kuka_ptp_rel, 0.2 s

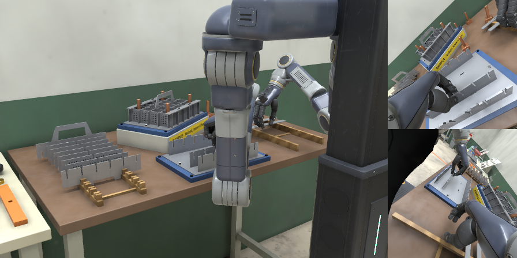R joints 43 41 -30 79 62 -115 -82, 456 -273 76, -1 0 -100, 1 100 0, 32, tips 15 23 125, 23 70 125, 6 70 125, -10 40 67, -22 39 60. L joints -55 9 8 115 -29 -95 38, 378 0 63, 3 0 -100, -100 -1 -3, 0, tips 15 -41 124, 24 -52 126, 7 -53 125, -10 -42 57, -19 -36 60. Torso joints 611. Base. Camera -590 766 505, 79 -54 -30, -56 -83 0

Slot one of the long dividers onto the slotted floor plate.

R: PTP_REL {A1 0.00, A2 -0.01, A3 0.00, A4 0.06, A5 0.00, A6 -0.01, A7 0.04}
R: GRIP(32.3)
L: PTP_REL {A1 -0.38, A2 -0.89, A3 -0.46, A4 0.30, A5 -0.85, A6 0.80, A7 0.80}
L: GRIP(0.2)
